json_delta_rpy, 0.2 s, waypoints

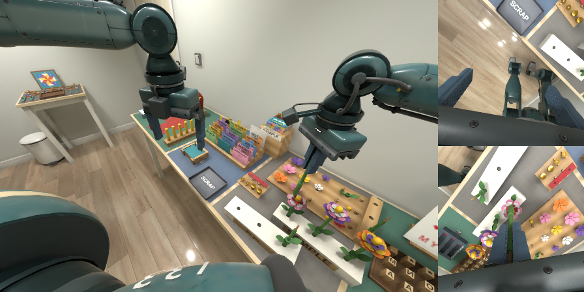R 421 -96 289, 0 -1 -100, 88 47 -1, 7. L 353 222 341, 0 0 -100, 0 -100 0, 110. Base. Camera 110 29 550, 74 27 -62, 34 -94 0

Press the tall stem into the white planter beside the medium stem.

{"right": {"position": {"x": -21.2, "y": 41.2, "z": -28.0}, "rotation": {"roll": 0.5, "pitch": 0.2, "yaw": 1.0}, "grip": 0.00}, "left": {"position": {"x": 0.1, "y": 0.0, "z": -0.3}}}
